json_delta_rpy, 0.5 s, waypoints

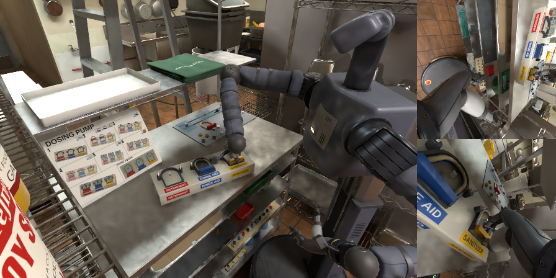R 367 -191 81, -40 -21 -89, 38 -92 4, 8, tips 15 34 124, 24 57 125, 7 57 125, -10 43 56, -22 42 51. L 193 176 102, -13 -99 -5, -51 3 86, 96, tips 15 12 123, 21 -106 124, 4 -106 125, -13 -107 122, -28 -104 102. Base. Camera 531 671 771, -4 -83 -56, -100 6 -1

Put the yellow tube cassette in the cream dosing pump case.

{"right": {"position": {"x": 0.2, "y": 0.0, "z": -0.5}, "grip": 0.20, "thumb": {"thumb_x": -0.1, "thumb_y": -6.0, "thumb_z": 0.2}, "index": {"index_x": 0.3, "index_y": 6.8, "index_z": 0.3}, "middle": {"middle_x": 0.2, "middle_y": 6.9, "middle_z": 0.3}, "ring": {"ring_x": -0.4, "ring_y": -0.5, "ring_z": -0.2}, "little": {"little_x": 0.4, "little_y": 0.0, "little_z": -0.1}}, "left": {"position": {"x": 0.1, "y": -0.1, "z": 0.0}}}
